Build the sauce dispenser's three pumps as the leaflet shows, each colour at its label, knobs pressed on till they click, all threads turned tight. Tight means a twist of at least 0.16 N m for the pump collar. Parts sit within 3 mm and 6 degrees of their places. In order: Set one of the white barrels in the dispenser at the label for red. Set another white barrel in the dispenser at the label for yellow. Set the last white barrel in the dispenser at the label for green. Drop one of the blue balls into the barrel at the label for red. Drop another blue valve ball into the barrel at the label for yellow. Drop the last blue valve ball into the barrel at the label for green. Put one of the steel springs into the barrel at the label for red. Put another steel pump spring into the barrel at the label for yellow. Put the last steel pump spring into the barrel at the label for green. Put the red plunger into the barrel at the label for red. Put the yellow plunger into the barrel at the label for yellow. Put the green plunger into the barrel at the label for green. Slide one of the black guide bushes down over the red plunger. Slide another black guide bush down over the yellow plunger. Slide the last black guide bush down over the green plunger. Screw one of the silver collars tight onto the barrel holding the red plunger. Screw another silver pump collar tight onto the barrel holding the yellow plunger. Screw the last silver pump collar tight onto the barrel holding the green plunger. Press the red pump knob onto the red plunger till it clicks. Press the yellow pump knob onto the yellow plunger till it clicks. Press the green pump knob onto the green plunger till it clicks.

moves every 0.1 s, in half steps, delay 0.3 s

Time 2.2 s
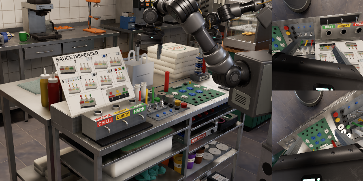C520 R611613715500600500410500457110e679531694 L520605653500600500410500457110e550533597

hold
R500496500 L500496500
R500488500e500488500 L500488500e500488500
R500476500e500474500 L500476500e500476500
R502464500e500460502 L502462500e498462500
R502452499e500454500 L502452499e500454500
R502442499e503450497 L502442499e506448501
R500442500e503452497 L500442500e508448502
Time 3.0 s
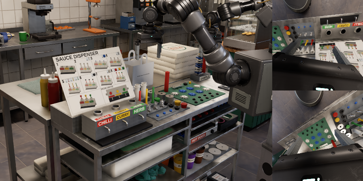C520 R611611715500600500410500457110e679529694 L520602653500600500410500457110e551531597

R500450500e500454498 L500450500e503452503
R500454500e500454500 L500454500e500454500
R500456500e500454500 L500456500e500454500
R500456500e500454500 L500456500e498454500
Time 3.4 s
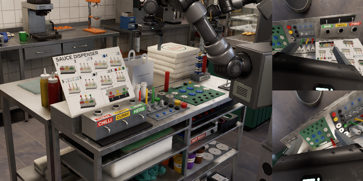C520 R612601715500600500410500457110e680519694 L520592653500600500410500457110e551522597

R502454500e500454500 L502454500e498454500
R502454500e500454500 L502452500e498454500
R502452500e500454500 L502452500e500454500
R500454500e500454500 L500454500e500454500
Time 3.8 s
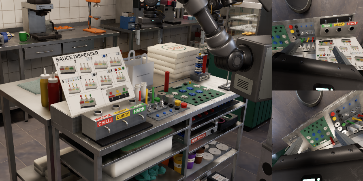C520 R611592715500600500410500457110e680510694 L520583653500600500410500457110e552512597

R500456500e500454500 L500456500e500454500
R500456500e500454500 L500456500e500454500
R500454500e500454500 L500454500e500454500
R500454500e500454500 L500454500e500454500
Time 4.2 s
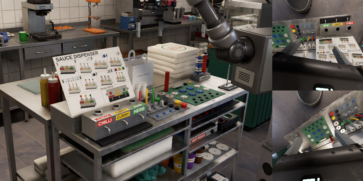C520 R612583715500600500410500457110e680501694 L520574653500600500410500457110e551503597

R500456500e500456502 L502454500e498456500
R502460500e499456504 L502460500e497458497
R500470500e499462506 L500470500e493464496
R500484500e499476504 L500484500e495478497
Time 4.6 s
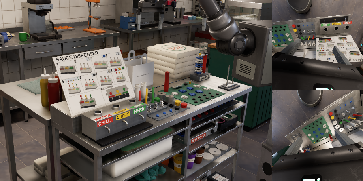C520 R611574715500600500410500457110e680492694 L520565653500600500410500457110e551494597

hold
L500500500
hold
hold
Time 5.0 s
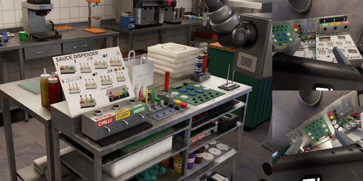C520 R611568715500600500410500457110e679485695 L520559653500600500410500457110e550487597

hold
hold
B500500503
B500500509
B500500516
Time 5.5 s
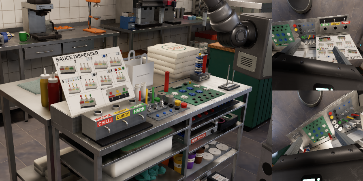C520 R611568715500600500410500457110e679485694 L520559653500600500410500457110e550487597

B500500522
L499500496 B500500527
B500500533
B500500538
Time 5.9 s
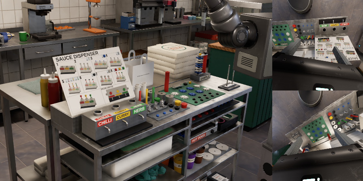C520 R609568714500600500411500454110e678485695 L519559649500600500411500454110e551487594

L500498498 B500500544
R500500498 B500500550
B500500555
B500500559
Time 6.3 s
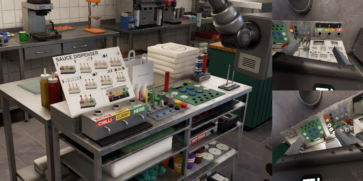C520 R600568707500600500416500446110e671485694 L517559633500600500416500446110e554488583

R500498498 B500500564
R500498498 B500500568
L502500499 B500500573
B500500576
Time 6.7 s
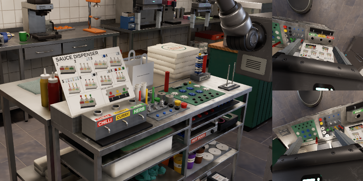C520 R587568693500600500426500433110e660485693 L517559608500600500426500433110e561487565

B500500579
B500500582
B500500585
L502498499 B500500585
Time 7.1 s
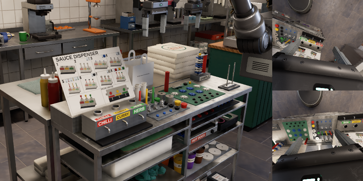C520 R573568673500600500441500419110e645485688 L523559575500600500441500419110e574488543

B500500588
B500500591
B500500590
B500500591
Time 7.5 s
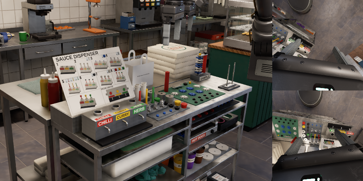C520 R564568647500600500462500407110e630485679 L538559540500600500462500407110e596488521

B500500591
R500500500 B500500592
B500500590
B500500589
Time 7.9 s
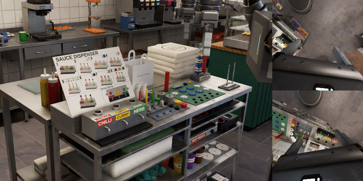C520 R560568618500600500487500401110e616485666 L563559507500600500487500401110e623488504

B500500589
B500500586
B500500584
B500500581
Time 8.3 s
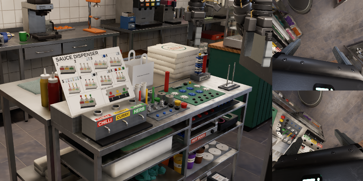C520 R564568589500600500513500401110e606485649 L596559483500600500513500401110e655488495

B500500578
B500500574
R499498504 B500500570
B500500566
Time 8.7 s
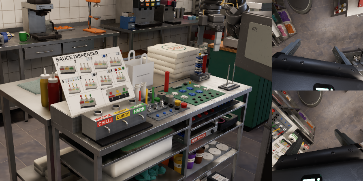C520 R575568564500600500536500407110e601485632 L630559468500600500536500407110e685488494

B500500562
L498500501 B500500556
R500500502 B500500551
B500500546
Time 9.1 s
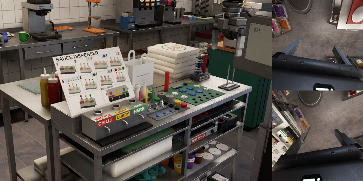C520 R588568545500600500554500416110e600485617 L661559462500600500554500416110e711488499

L498498501 B500500541
B500500535
R498500501 B500500529
B500500523
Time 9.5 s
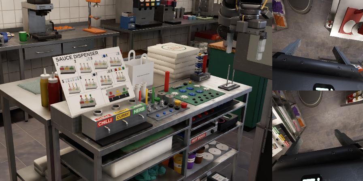C520 R600568534500600500565500424110e601485606 L684559462500600500565500424110e728488506

L498500501 B500500518
R497500503 L496500501 B500500512
hold
hold
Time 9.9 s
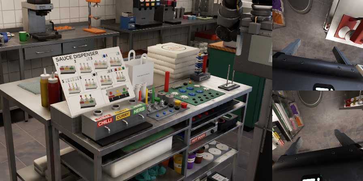C520 R607568528500600500571500430110e603485599 L696559463500600500571500430110e738487511

hold
B501500500
B507500499
B517500498
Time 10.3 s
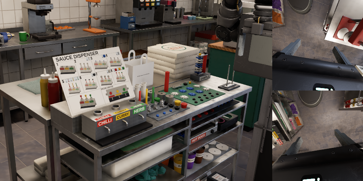C520 R608568527500600500572500431110e603485598 L698559463500600500572500431110e740487512

B528500495
B537500494
B546500492
B554499491
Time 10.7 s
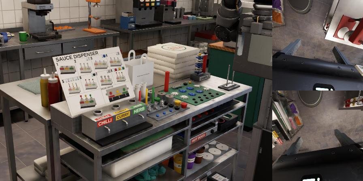C520 R606567526500600500572500431110e601485596 L696558462499600500572500431110e738487510

B561499489
B565499490
B569499491
B571499489
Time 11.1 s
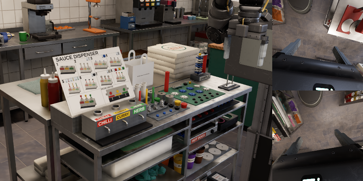C520 R589568512500600500570500429110e588485585 L677559446500600500570500429110e723488496

B574499489
B571499489
B569499489
B566499490
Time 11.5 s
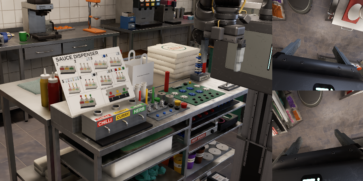C520 R565567495500600500568500427110e567485568 L652559426500600500568500427110e699487474

B561500492
B554500492
B546500492
B538500492
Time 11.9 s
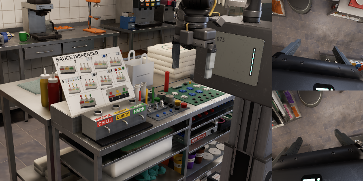C520 R541568478500600500566500425110e546485551 L625559406500600500566500425110e675487453

B527500496
B517500497
hold
B502500494
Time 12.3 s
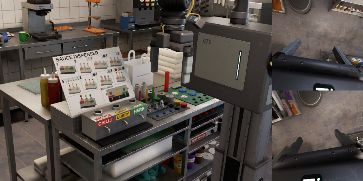C520 R525568467500600500564500423110e530485539 L608559394500600500564500423110e657487439

B499500486
B500500475
R494502500 L492500500 B500500465
B500500455
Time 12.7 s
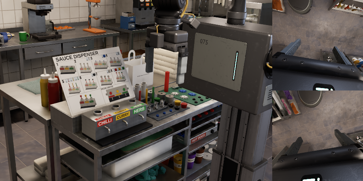C520 R523568467500600500563500423110e527485537 L605559392500600500563500423110e653487436

B500500447
B500500440
R502498507 L501498504 B500500432
R503498505 B500500425
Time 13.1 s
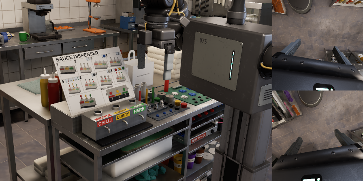C520 R514568475500600500555500416110e526485544 L588559392500600500555500416110e642487431

B500500422
R496500501 B500500418
L496500501 B500500416
B500500414
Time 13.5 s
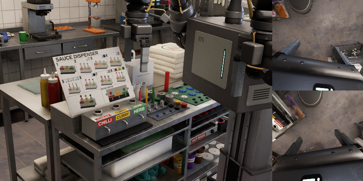C520 R502568494500600500537500407110e526485558 L557559398500600500537500407110e619487426

B500500414
B500500415
B500500418
B500500423
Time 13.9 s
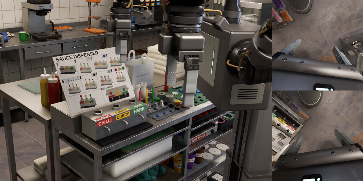C520 R490568519500600500514500401110e530485575 L521559413500600500514500401110e589487425

B500500428
B500500436
B500500443
B500500450
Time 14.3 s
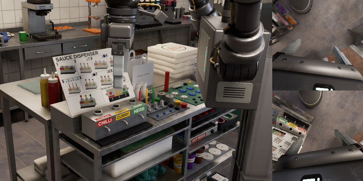C520 R486568545500600500491500400110e537485591 L492559435500600500491500400110e559487431

L505500497 B500500459
R502500499 B500500469
R501500496 L503500497 B500500479
B500500489
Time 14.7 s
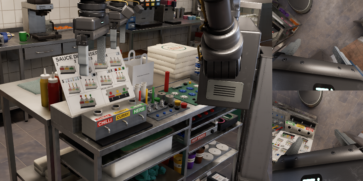C520 R487568564500600500475500403110e545485601 L475559453500600500475500403110e540487440

L501500496
hold
hold
L502498500
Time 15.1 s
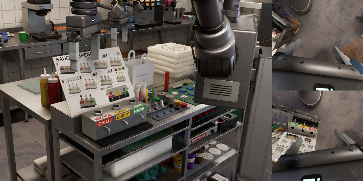C520 R487568569500600500470500404110e549485605 L470559460500600500470500405110e533487444

hold
hold
hold
hold
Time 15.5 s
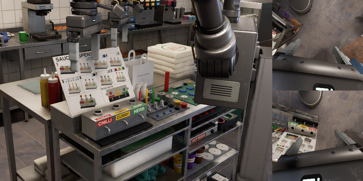C520 R487568569500600500470500404110e549485605 L471559459500600500470500404110e533488444

R501504511500514500500
R504510524501530502495
R509520548501556502500
R512526567501578504491e487502567
R516532582503596505500e482508580
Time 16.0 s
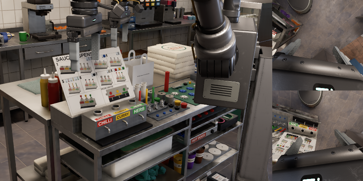C520 R487568569500600500468500405110e549485605 L471559459500600500470500404110e533487444

R517534589505602503495
R517536589506606501500
R517534587506608501496
R518534583506606501500
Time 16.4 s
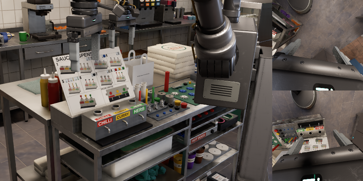C520 R490573581498600502428500431101e547485617 L471559459500600500470500404110e533487443

R520534585508606500496
R520536585507604498500
R522536586507606498496e491524562
R519536587507606498500e496526567
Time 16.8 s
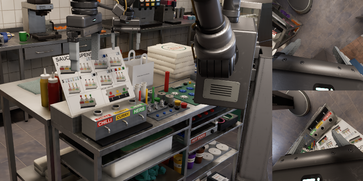C520 R493580598500600506400500496092e544488631 L471559459500600500470500404110e533487443

R519534587505606495496e497530569
R518534583503604495500e500536574
R521534580503606495495
R522536578503606495500
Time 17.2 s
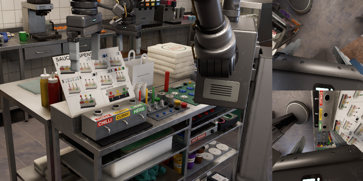C520 R497587615507599508422500563084e542493644 L471559459500600500470500404110e533487443

R521536580501606494496
R518536583500606494500
R516534584500606494496e531548588
R514534584500606494500e541546584
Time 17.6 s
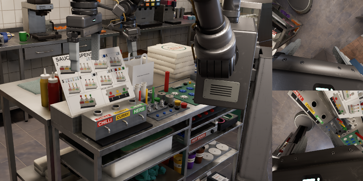C520 R501593630515599502482500598075e543501659 L471559459500600500470500404110e533488444

R513532580497604495496e549548583
R516536576495606495500e559556587
R516538574495606497496e561562584
R513538578497606497500e569576585
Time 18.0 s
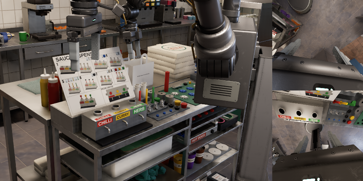C520 R504600647516598490551500586067e548511677 L471559460500600500470500404110e533487443

R507534586496606499495e574574576
R494532606494606500500e569564561
R479530623494606500497
R469538624496600501500
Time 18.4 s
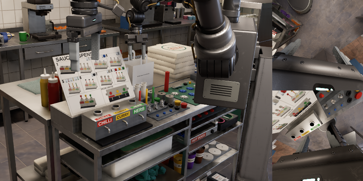C520 R507608662507597478595500530059e561523694 L471559459500600500470500404110e533487443

R465550615498592501500
R466578595498572501500
R471604573499552504500
R481624545500530502500
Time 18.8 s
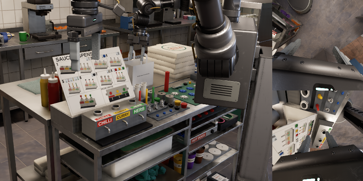C520 R504614684490596475592500461051e572535704 L471559460500600500470500404110e533487443

R488624522501512502497
R495612505501502502497
R499592498
R499562496
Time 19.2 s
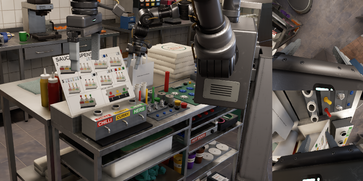C520 R499632699480596479570499428051e572547707 L471559459500600500470500404110e533487443

R499536496500498500500
R499514498
hold
hold
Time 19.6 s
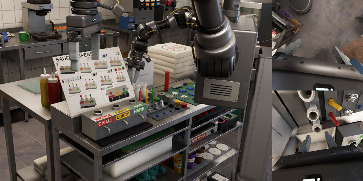C520 R498651700479596480569500427048e569557707 L471559459500600500470500404110e533487443

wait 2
R500516500
R502530499
R502534499
R500526500
